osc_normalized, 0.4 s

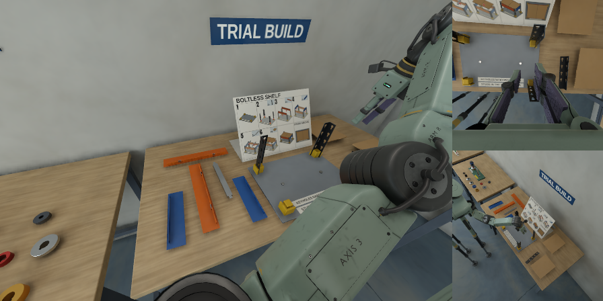R 514 -604 278, 27 -4 -96, 3 -100 5, 26. Base. Head -20 39. Camera 237 -29 506, 73 -26 -63, -34 -94 0

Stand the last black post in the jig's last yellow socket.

[0.000, 0.000, 0.000, 0.000, 0.000, 0.000, 0.57, 0.029, -0.142, 0.000, 0.000, 0.000]
